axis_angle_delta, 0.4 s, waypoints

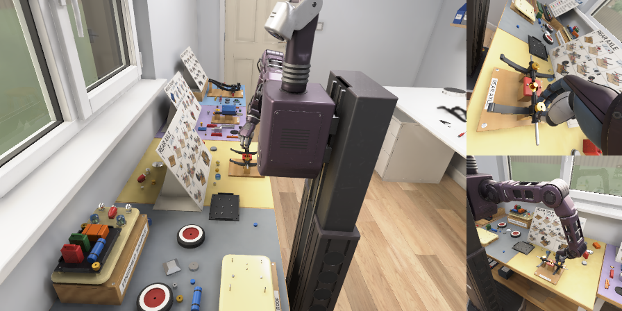R 145 -505 92, 0 0 -100, 54 84 0, 11, tips 9 27 104, 20 50 105, 5 50 105, -9 35 47, -18 35 43. Base. Camera 166 685 734, 3 -86 -50, -100 -6 3

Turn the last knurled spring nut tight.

position: 0.2 0.0 0.0; rotation: 0.01 0.00 -1.00 27.3; gripper: 0.0; thumb: 0.9 2.5 -1.0; index: -0.3 -1.3 -0.5; middle: 0.0 -0.8 -0.4; ring: 0.0 0.0 0.0; little: 0.0 0.0 0.0
base: 0.0 0.0 0.0
